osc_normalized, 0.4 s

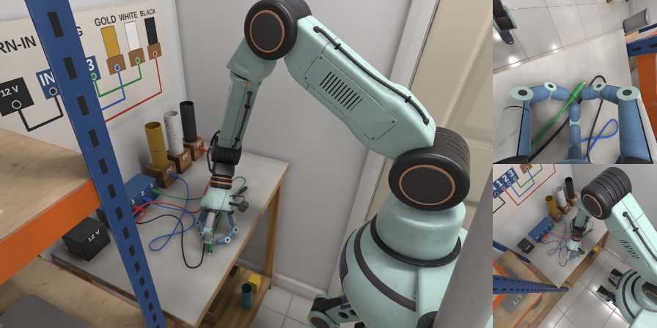R 391 100 10, -13 61 -78, 76 56 32, 20, tips 0 -18 132, 16 9 133, -16 9 132. Base. Camera 92 530 627, 35 -74 -57, -91 -42 0

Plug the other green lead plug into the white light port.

[-0.002, 0.001, -0.031, 0.003, -0.003, 0.011, 0.85, 0.000, 0.037, 0.000, -0.033, -0.013, -0.001, 0.028, -0.013, -0.002, 0.000, 0.000, 0.000]
